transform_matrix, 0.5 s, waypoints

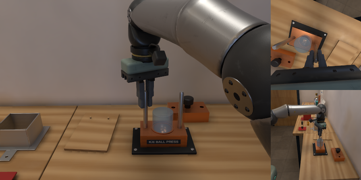R 530 300 125, 0 0 -100, -43 90 0, 11. Base. Camera -30 305 409, 91 3 -40, 3 -100 -2
matrix: -0.904 -0.428 -0.002 0.530 -0.428 0.904 0.001 0.300 0.002 0.002 -1.000 0.125; gripper: 0.011
base: 0.000 0.000 0.000

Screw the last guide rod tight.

matrix: -0.876 -0.483 -0.003 0.530 -0.483 0.876 0.001 0.300 0.002 0.002 -1.000 0.125; gripper: 0.022
